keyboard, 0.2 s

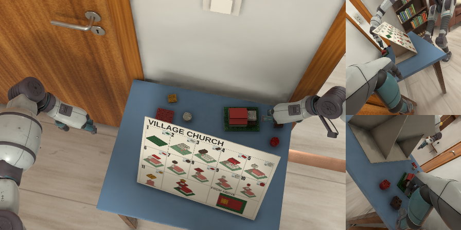R 349 1408 562, -2 96 29, -100 0 -4, 27, tips 24 25 134, 25 91 136, 9 54 92. L -355 1354 504, 0 100 0, -99 0 13, 50, tips 21 -10 153, 21 -106 155, 9 -54 93. Base. Camera 1449, -2 93 38, 100 2 0

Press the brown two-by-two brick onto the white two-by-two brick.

R> f10 s1 e1 L> x1
